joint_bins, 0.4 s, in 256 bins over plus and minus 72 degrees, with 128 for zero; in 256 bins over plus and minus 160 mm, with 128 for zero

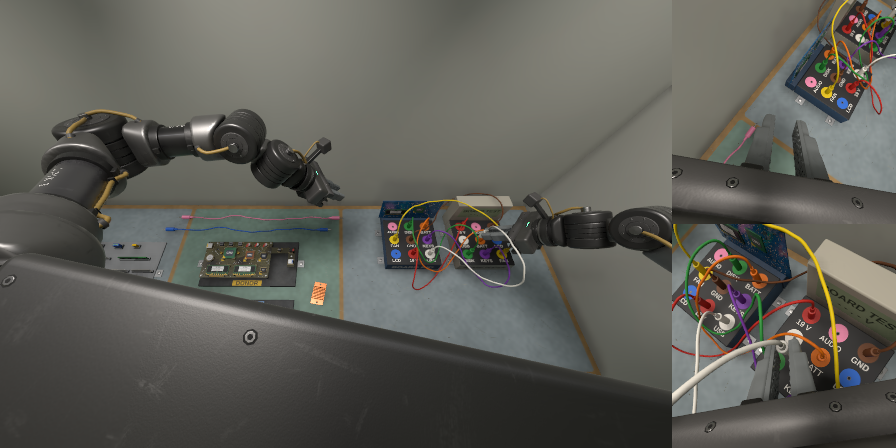R joints 52 63 -73 96 -44 2 54, 517 -344 142, 29 50 -82, 86 -50 -1, 12. L joints 67 39 -83 119 -50 -29 -85, 506 90 232, 36 -53 -77, -82 -57 0, 21. Torso joints 879. Base. Head 12 60. Camera 116 13 758, 49 10 -87, 20 -98 0

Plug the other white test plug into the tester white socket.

122 123 127 119 134 129 121 0 128 128 128 128 128 128 128 48 128 128 128 128 128 128
